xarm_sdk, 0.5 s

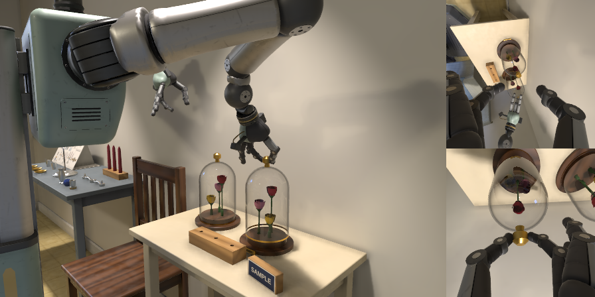R 561 -126 279, 54 11 -84, -21 98 0, 21, tips 0 -21 145, 23 77 145, 0 18 146, -23 85 143. L 469 279 439, 32 -37 -87, 94 6 32, 54, tips 0 37 145, 23 -101 131, 0 -35 146, -23 -103 129. Base. Camera -100 -867 465, 55 82 -15, 83 -56 -1
right.set_servo_cartesian([560.5, -126.4, 278.5, -179.9, 33.3, -168.0])
right.set_gripper_position(144)
right.move_thumb(0.0, -20.8, 144.5)
right.move_index(23.0, 77.2, 145.1)
right.move_middle(0.0, 18.3, 145.9)
right.move_ring(-23.0, 84.8, 142.6)
left.set_servo_cartesian([469.3, 278.6, 438.6, 159.7, 21.9, 85.9])
left.set_gripper_position(366)
left.move_thumb(0.0, 36.8, 144.7)
left.move_index(23.0, -100.9, 130.7)
left.move_middle(0.0, -35.2, 146.3)
left.move_ring(-23.0, -102.5, 129.1)
base.move(0.0, 0.0, 0.0)

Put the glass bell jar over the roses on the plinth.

right.set_servo_cartesian([559.4, -126.5, 268.3, -179.9, 33.3, -168.0])
right.set_gripper_position(45)
right.move_thumb(0.0, 0.1, 135.6)
right.move_middle(0.0, -11.0, 131.7)
right.move_ring(-23.0, 88.9, 139.8)
left.set_servo_cartesian([469.1, 278.4, 438.7, 159.6, 21.8, 85.9])
left.set_gripper_position(373)
left.move_thumb(0.0, 37.1, 144.7)
left.move_index(23.0, -103.4, 128.3)
left.move_middle(0.0, -35.5, 146.3)
left.move_ring(-23.0, -102.5, 129.2)
base.move(0.1, -0.2, 0.0)
